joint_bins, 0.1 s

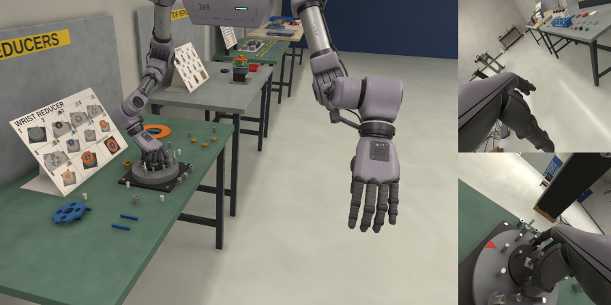R joints -32 16 105 54 -70 -93, 166 -243 53, 0 1 -100, 11 99 1, 58, tips 15 -4 125, 25 93 126, 5 45 62, -12 42 56, -28 39 51. L joints 22 23 86 23 -72 -2, 593 425 300, 0 0 -100, -100 0 0, 96, tips 15 12 123, 26 -105 124, 5 -106 125, -16 -106 122, -40 -102 103. Torso joints 732. Base. Camera 1183 310 692, -86 -22 -46, -26 97 3

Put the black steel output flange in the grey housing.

124 131 137 128 126 134 158 128 128 128 128 128 128 128 128 128 128 128 128 128 128 128 128 128 128 128 128 128 255 128 128 128 128 128 128 128 128 128 128 128 128 128 128 128 128 128 128 128
